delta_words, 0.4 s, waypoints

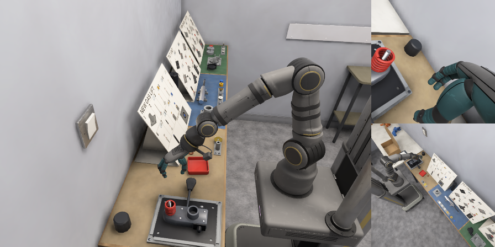R -35 685 618, -2 100 -1, -99 -2 -17, 48, tips 12 9 105, 20 69 106, 5 70 105. Base. Camera 807, 1 61 80, 100 -1 0

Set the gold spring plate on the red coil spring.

R right 67 down 1 away 150 cw 8 tipright 1 close 1t500499500i500500500m500500500 B500500500
